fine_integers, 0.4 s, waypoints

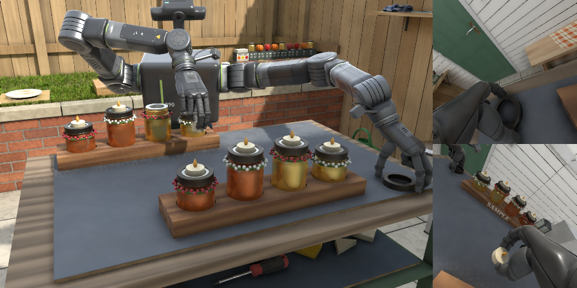R 499 78 982, 2 1 -100, 94 35 2, 31, tips 15 23 124, 24 69 126, 6 69 125, -10 40 61, -21 40 55. L 662 570 884, 1 1 -100, -76 -65 -2, 85, tips 15 3 124, 24 -97 126, 7 -97 125, -10 -40 66, -21 -39 59. Base. Camera 1468 107 1290, -93 2 -36, 2 100 0
49907,7832,98151,17860,25715,269,3141,1498,2261,12437,2384,6926,12550,646,6878,12511,-990,4031,6125,-2145,4017,5500,66243,56973,88438,-28415,13065,-108,8452,1536,292,12445,2356,-9651,12560,683,-9669,12546,-1007,-4014,6581,-2127,-3900,5932,0,0,0

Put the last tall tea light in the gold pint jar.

46037,2031,104736,18129,25516,275,1646,1525,2786,12342,2298,6702,12462,636,6659,12468,-997,4036,6111,-2111,4021,5490,66235,56970,88480,-28412,13062,-114,8491,1541,295,12444,2353,-9668,12557,677,-9727,12543,-1014,-4010,6568,-2133,-3947,5893,11,-19,0
